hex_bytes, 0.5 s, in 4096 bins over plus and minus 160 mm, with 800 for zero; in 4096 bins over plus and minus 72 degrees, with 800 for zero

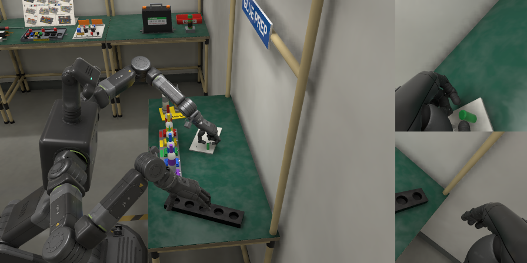R -32 875 787, 0 100 0, 98 0 20, 96, tips 15 -12 123, 21 106 124, 4 106 125, -13 107 122, -28 104 102. L 54 1111 1389, 0 100 0, -99 0 15, 15, tips 17 -26 107, 17 -68 108, 6 -44 74, -10 -40 66, -22 -39 60. Base. Camera 1898, 0 60 80, 100 0 0

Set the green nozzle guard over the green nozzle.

8008008008008008000008008008008008008008008008008008008008008008007FC8098827FB7FF801D7F800800800800800800800800800800800800800800800800800800
